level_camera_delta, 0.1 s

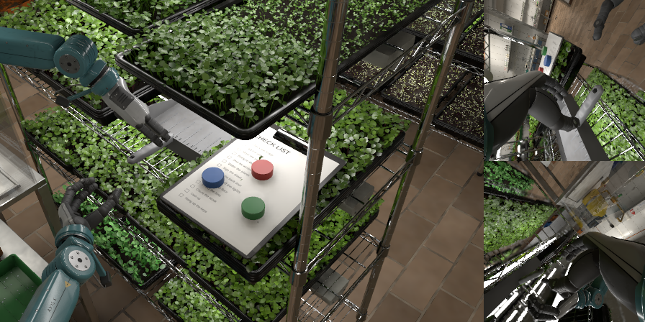R -282 752 700, 49 -2 87, -85 20 48, 55, tips 15 12 124, 21 82 126, 4 82 125. L -200 714 834, 29 91 31, -74 1 67, 54, tips 15 -13 124, 21 -81 126, 4 -82 125. Camera 812, 0 69 72, 100 0 0

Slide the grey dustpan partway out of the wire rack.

R493508513498505510501t500500500i500500500m500501500 L498501507499499502501t500500500i500500500m500500500
